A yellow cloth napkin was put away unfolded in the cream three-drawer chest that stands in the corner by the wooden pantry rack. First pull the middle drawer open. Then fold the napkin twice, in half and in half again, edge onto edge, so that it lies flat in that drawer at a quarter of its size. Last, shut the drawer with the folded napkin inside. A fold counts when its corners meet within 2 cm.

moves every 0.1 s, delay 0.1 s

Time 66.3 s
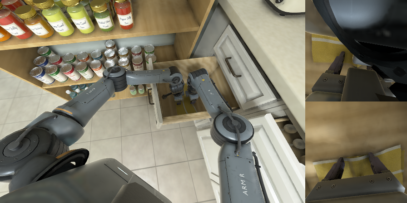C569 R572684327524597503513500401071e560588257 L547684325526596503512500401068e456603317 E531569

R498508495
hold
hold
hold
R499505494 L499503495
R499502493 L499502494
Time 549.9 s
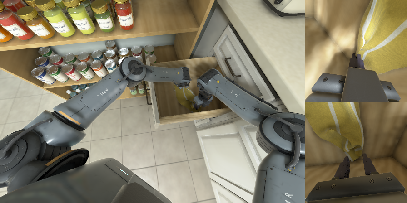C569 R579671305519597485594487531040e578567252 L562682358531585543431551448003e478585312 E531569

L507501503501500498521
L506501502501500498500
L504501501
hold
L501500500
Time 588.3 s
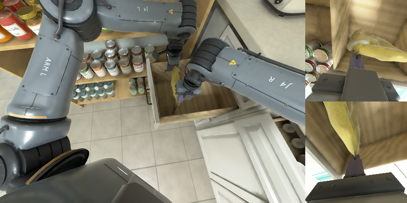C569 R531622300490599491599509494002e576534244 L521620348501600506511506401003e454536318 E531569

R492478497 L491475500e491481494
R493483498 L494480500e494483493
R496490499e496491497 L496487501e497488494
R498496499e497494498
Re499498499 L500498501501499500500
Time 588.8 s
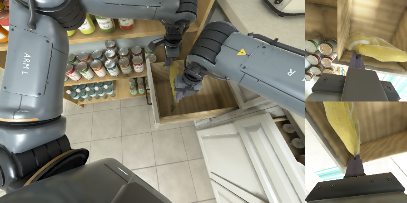C569 R529615300489599490599510495002e573529243 L519613347500600506511505401003e451528315 E531569

hold
hold
hold
hold
hold
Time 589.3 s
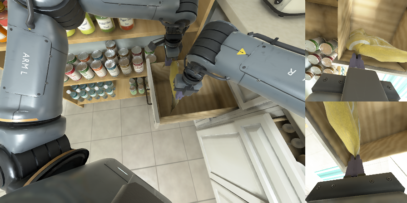C569 R529615300489599490599510495002e573529243 L519613347500600506511506401003e451528315 E531569

hold
hold
hold
hold
hold
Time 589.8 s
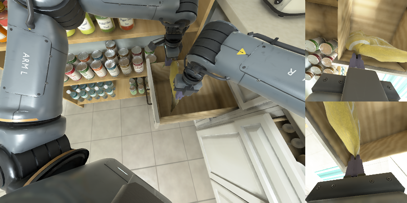C569 R529615300489599490599510495002e573529243 L519613347500600506511506401003e451528315 E531569

hold
hold
hold
hold
hold
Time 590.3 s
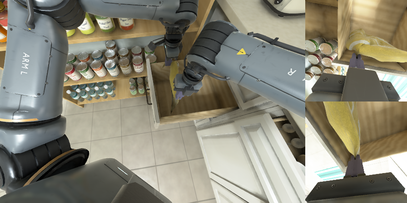C569 R529615300489599490599510495002e573529243 L519613347500600506511506401003e451528315 E531569

R498503499500499501500 L497503501
R494505498 L493505501500500501500
R488507497499500502500 L488509500500500502500
R483510496498501502500 L483512499500499503500
R481512496498500502500 L481514499500499503500
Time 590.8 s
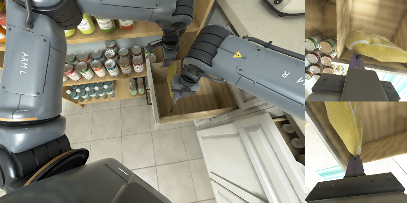C569 R524618299487599490599513495002e573531244 L514616346498600506511506401003e448529316 E531569

R483513496499500502500 L483515499500500502500
R491515497499500501500 L491516500
R501516498 L501516502
R510518500499500499500 L510517503501499498500
R516519501499500498500 L516518504502499496500
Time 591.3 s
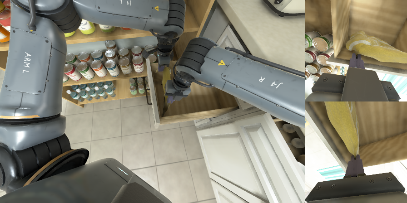C569 R522627298486598488599513495002e573536247 L512626346498600506511506401003e446533319 E531569

R517519502499500497500 L517518504502500495500
R518519502499500497500 L518518504502500495500
R518519502499500497500 L518518505502500496500
R519519502500500497500 L519518504502500496500e510510501
R519518501500499497500 L519518504502499495500
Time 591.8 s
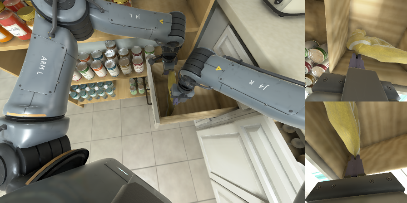C569 R531635299491599488600508495002e574540248 L521634347505600508511508401003e451540320 E531569

R519518501499499497500 L519518504502499495500
R519519502499500497500 L519517505501500495500
R519519502500500497500 L519517505501500495500
R519519502500500497500 L518518504502500495500
R519519501499500497500 L518519504502499495500
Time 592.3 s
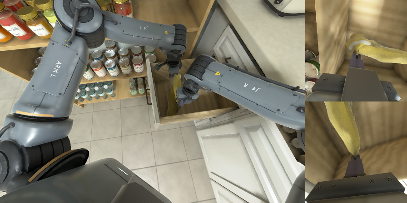C569 R541645301496599488600503495002e576544249 L531644349513599510511509401003e455547321 E531569

R518519501499500497500 L517519504502499496500
R518520502 L517518505502500496500
R518520502500500498500e499508503 L518518504502500495500
R518520501500500497500 L518519504502499495500
R517519501499500497500 L517519504501499496500
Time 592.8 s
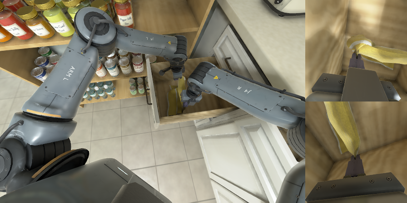C569 R550654302501599488600499496002e576548250 L540654350521597512512510401003e460556321 E531569

R518520501499500497500 L517519504501500496500e510514498
R518520502500500497500 L517519504502500495500e510515498
R518520502500499497500e502517503 L517519504502500495500e509514497
R518520501499500497500e504522502 L517519504502499495500e510517497
R518519501500500497500e505524501 L517518504502499495500
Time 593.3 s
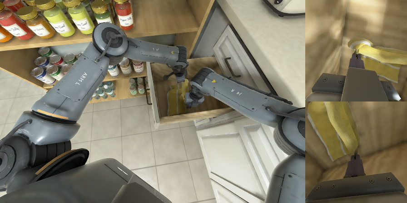C569 R560665304505599487600494496002e576557252 L550664351529595514513511401003e466564320 E531569

R518519502500500497500e503521501 L517518504502500496500
R518520501499500497500e501518502 L517518504502500496500
R518520501499500497500 L518518504502500495500
R519519502500500497500 L517518504501499495500
R518518501500500497500e501519500 L517517504501499495500
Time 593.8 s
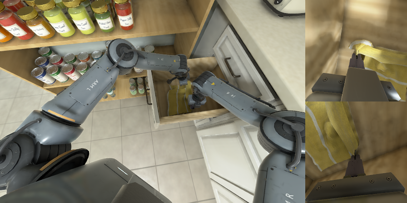C569 R569675305510599487599489496002e576566253 L559674353536592516513512402003e472574317 E531569

R517516501499499497500 L516515504502500495500
R514513500 L512511503
R509509500500500498500 L507507503501499498500
L504503502
hold
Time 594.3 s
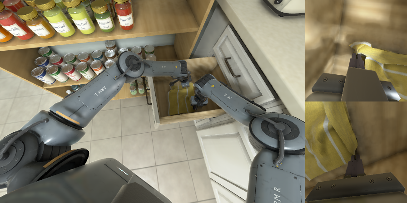C569 R575680306514598487599486497002e576571253 L565679354541589518514513402003e476581314 E531569

hold
hold
R502501499 L501498501501500499500
R503499499 L503495502
R504496499499500499500 L505491503501499498500
R505493499500500498500 L508487503501499497500
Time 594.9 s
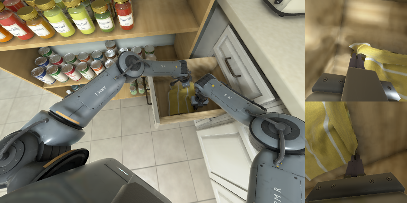C569 R576679306514598487599485497002e576571253 L567677354543588518514514402003e476580314 E531569

R506493499500500498500 L510486503501500496500
R507494499499500498500 L512487503501500496500
R508497499499500497500 L514492504502499495500
R509500500500500497500 L516496504502499494500
R510503499500500498500 L516500504502499493500
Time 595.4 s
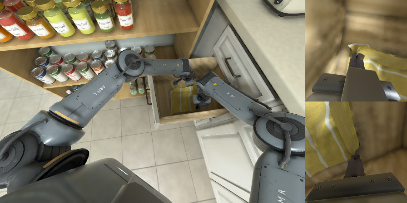C569 R579676307518598488598481497002e576569253 L574672355550584520515515402003e477580313 E531569

R509504499499500498500 L516501505502500493500
R507504499499500498500 L512502504502500495500
R504503499 L508500504502499497500
R503502498
hold
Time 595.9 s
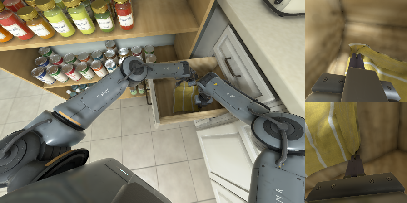C569 R582676307520597488598479497002e576569253 L580673355556580522515516402003e479584311 E531569

L500499503500499499500
hold
hold
hold
R500503498 L499502502
R499505498 L497505502500499501500
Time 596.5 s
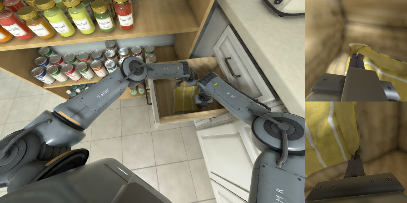C569 R582676307520597488598479497002e576569253 L580673355557579522515516402003e479584311 E531569

R498508497 L495509502
R498509497499500500528 L495511502499499502527
R499508498e499510500 L495511502
R501506498 L497508501500499501500
R502504499500500499500 L498505501
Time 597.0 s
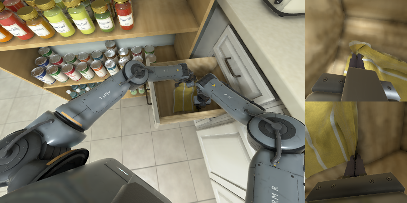C569 R582680306520597488598479497028e576573253 L578679356554581521516515402011e480587310 E531569

R502501501
R502500500
R503500500500500499500
R504497501 L500497500
R503493501500500498500 L500493500
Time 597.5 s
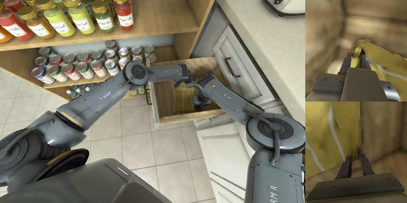C569 R583679307522597488597477497030e576573253 L578678356554581522516515402030e480587310 E531569

R503484501501500498500 L500485500499500499500e496486507
R503477501501500498500 L499478499499501499500
R504474502501500497500 L499474499499501500500
R502475502501500497500 L499474499
R501480501 L498480499499500500500
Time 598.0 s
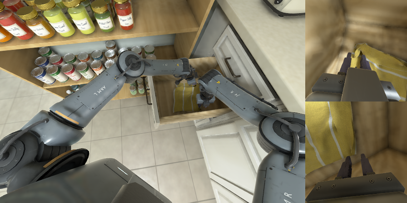C569 R585668307527596490596473497030e578564252 L577666355555581520515514402030e476578314 E531569

R502487500500500499500 L499487499
L500494499
hold
R500500500
hold
hold
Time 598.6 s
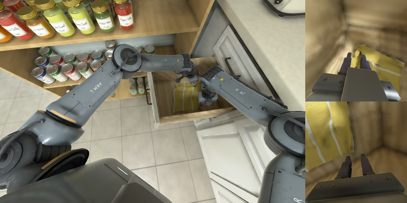C569 R585664307528596490596472497030e578562252 L577663355555581520515513402030e474575315 E531569

hold
R496500499500500500470 L498500500499498500470
R491501498500500502500 L494501500497496500500
R483501498501500504500 L489501500494493501500
R478501497501500505500 L485501500492489502500
R475501497500500506500 L483501499491487502500
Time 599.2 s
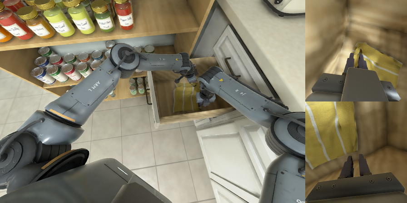C569 R578665306523597491597477497006e579562251 L572663355552584519526506404002e472575317 E531569

R473501496500500507500 L481501499490487501500e489496507
R472502496501500507500 L480502500490487501500
R472502496501501507500 L481501500491486502500
R473502496501501506500 L483502499491486502500
R475502496501500506500 L484503500491486502500
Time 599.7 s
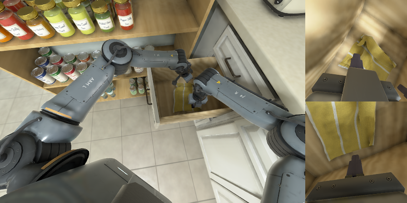C569 R563666304511599492599489496000e581563250 L562664355545588516550490414000e465574320 E531569

R477504497501500505500 L486504501491486502500
R480505499501500503500 L489504501493485501500
R482506499501500503500 L490505501494485501500
R483506499501500503500 L491505502494485502500
R484507499501500502500 L491506503494484502500
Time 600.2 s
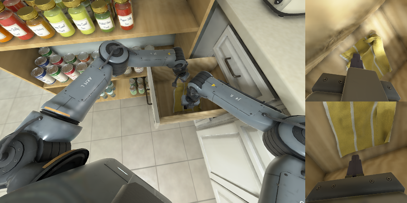C569 R552669303504600494600496495000e581566250 L555667356537591515573481434000e464577321 E531569

R484507500502500502500 L492506502494484501500e502502499
R484508500502500502500 L491507502494485502500
R485509499501500502500 L492508503495487502500
R487511500501500502500 L494513503497490501500
R490512501 L494515504499493501500
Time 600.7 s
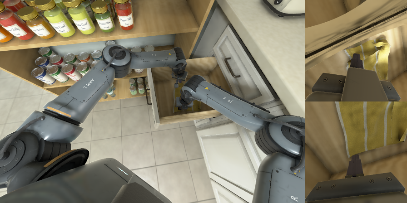C569 R543674303500600497600500495000e579570251 L551673357530594516588478459000e465580320 E531569

R494511500501500501500 L496512503500496501500
R497507500 L498509502
R500503500 L500505501500499500500
L500501500
hold
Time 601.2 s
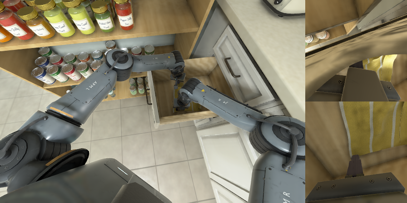C569 R542677303499600498600501495000e579572251 L550676358529594517590479462000e466583319 E531569

hold
R500505500500501501500 L500504501
R500510501 L500509502500499500500
R500514501500502501500 L500514502500498500500
R499516501500502502500 L499517502501498500500
R500515500 L499516502501498500500
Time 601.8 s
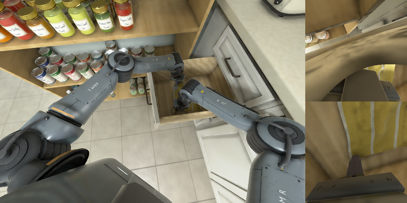C569 R542682304497600498600502493000e578576251 L550681359529594517591479463000e468587317 E531569

R500512500500501501500 L500512501
R500508500 L499507501
R498504499500500500500 L497504500500499500500
R497503496498499500500e496497502 L489503499499498502500
R494502492497499500500e495498504 L482503497499496505500
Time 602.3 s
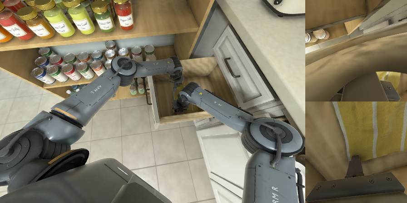C569 R542686304496600498600503492000e577578252 L549685359528594518591479465000e467589317 E531569

R492502488496499500500 L477503496499495506500
R492502486495499500500 L475503495499495506500
R492502487495499501500 L474503495499495506500e492494506
R491502488495499501500 L474503495499495506500
R489502489496499500500 L475503495499494506500
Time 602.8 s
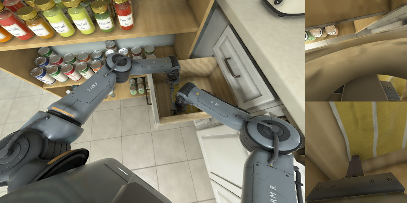C569 R538686299496599491600503494000e575578253 L537685358517597519596488474000e462586320 E531569

R487502490496500500500 L475503495499494506500
R487502491496499501500 L474503495499494505500e487506504
R487502492496499501500 L474502496499493505500
R486502492496499501500 L475502496499494505500
R487502492 L479502496500495504500
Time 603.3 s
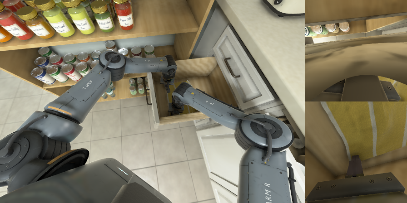C569 R532685295496599484600503495000e571578255 L525685356506598519599497486000e456587322 E531569

R492500494498500500500 L486499497500496503500
R495496496 L493495498
R498486499 L498486499
R501479501 L501479500
R502481501 L502481501
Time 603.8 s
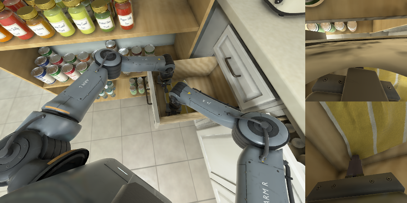C569 R530681293496598482600503495000e572575255 L520681355502598519599500490000e453584324 E531569

R501486501 L501487500
R500493499 L499493499
hold
L500500500500500499500
R501500501
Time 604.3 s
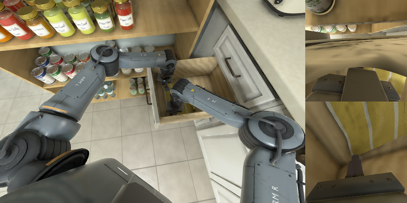C569 R530676293496598482600503495000e573573255 L520676355502598519599500490000e452582324 E531569

hold
hold
hold
R501501500501499499540 L502501500499499500540
R502501501501499499540 L504501500499499500540
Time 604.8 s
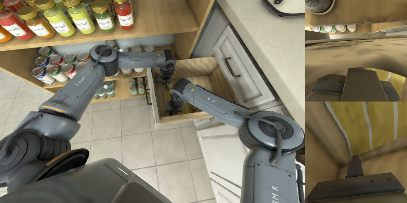C569 R530676294497598483600502496000e573573255 L521676355503598518600499491000e453583324 E531569

R505501501502499500540 L505501501499499500540
R507501502503499500540 L506501501498498501540
R507501502503499499540 L508501501498498501540
R507502502502499499540 L508502501498498500540
R506502502502499499540 L507502501498498500540
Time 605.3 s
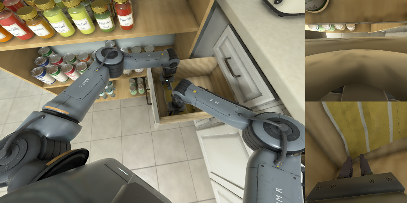C569 R534677295498599487600501498039e575573254 L524677356501599515600500494035e458583322 E531569

R506502502503499499533 L507502501498498500537
R506502502503499499500 L507502501498498500500
R506504501502499499500 L506504501
R503509501502500500500 L504508501499499500500
R501513500 L501512501
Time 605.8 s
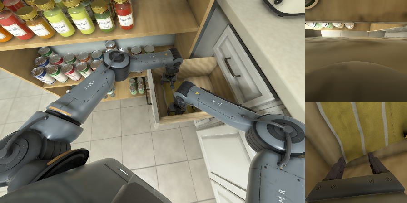C569 R536680296500600491600500499072e577573252 L527679356501599512600500497072e464585319 E531569

R501515500 L501515500
R500515500 L500516500
R500512500 L500512500
R500508500 L500508500
R500505500
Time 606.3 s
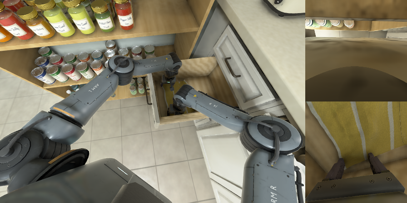C569 R537686296500600492600500499072e576577253 L527686356500599512600500497072e467589317 E531569

hold
R499505499500500500490 L500504499500500500490
hold
hold
hold
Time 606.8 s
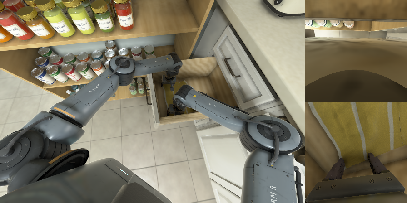C569 R537686296500600492600500499070e576577253 L528686356500599512600500497068e467589317 E531569

hold
R500505497499499500497
hold
R500505497499500500500
R500504497499500500492 L498504499500500500490
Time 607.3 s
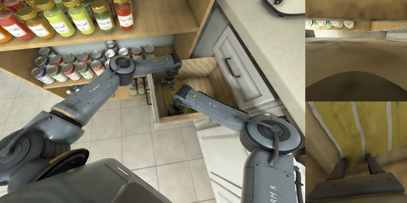C569 R537686296500600492600500499059e576577253 L528686356500599512600500497062e467589317 E531569

L498503499
R499504497499500500490 L498503499501500500490
L499504499501500500490
R499504497499500500490 L499504499500500500490
L499503498500500500490
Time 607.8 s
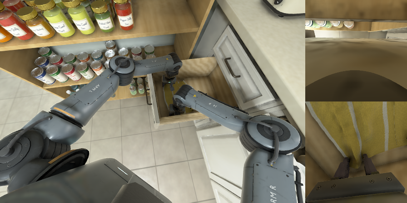C569 R537686296500600492600500499032e576577253 L528686357500599512600500497042e467589317 E531569

R500504497499500500490 L498503498500500500490
R500504497499500500490 L498504498500500500490
R500504497499500500490 L499503499500500500490
R500503497499500500490 L499502498500500500490
R500503497500500500492 L499502498500500500490
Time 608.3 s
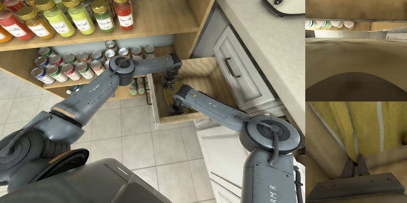C569 R537686296500600492600500499015e576577253 L528686356500599512600500497020e467589317 E531569

R500503497500500500492 L499502499500500500490
R500502498499500500495 L499501499500500500493
R500501498 L498500499500500500495
hold
hold
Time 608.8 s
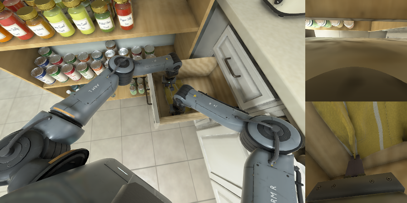C569 R537686296500600492600500499002e576577253 L527685356501599512600500497003e466589317 E531569

L500501500
hold
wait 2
R499498499 L500498499
R499495499 L500494499
R500489499 L500489500
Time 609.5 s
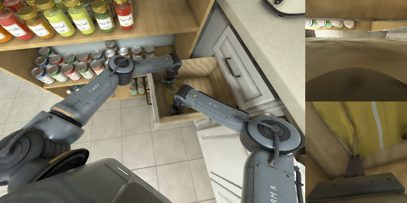C569 R537685296500600491600500499002e576577253 L527685356501599512600500497003e466588318 E531569

R500486500 L500486501
R500488501 L500488501e500490504
R500492500 L500492500
R500496499
L500499500
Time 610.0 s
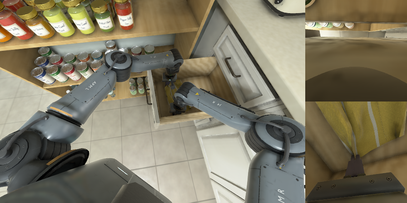C569 R537679296500600491600500499002e577573252 L527679356501599512600500497003e465584319 E531569

R500500500
hold
hold
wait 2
R501497500 L501497500
R502492500 L502492500501500499500
